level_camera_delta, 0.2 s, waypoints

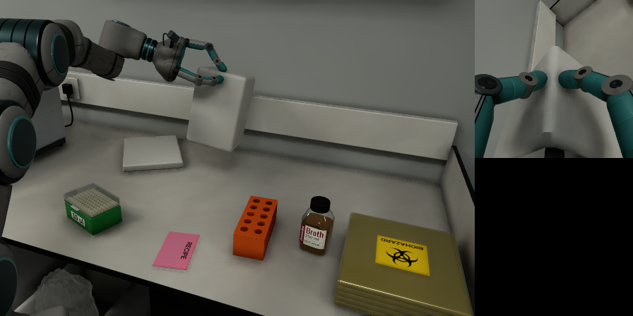R -43 245 1069, 95 32 2, -31 93 -22, 21, tips 0 -20 177, 16 8 176, -20 13 178. Camera 569, 1 42 91, 100 -3 0

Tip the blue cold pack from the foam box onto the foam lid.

R473518522499494483485t499519489i476493486m526478479
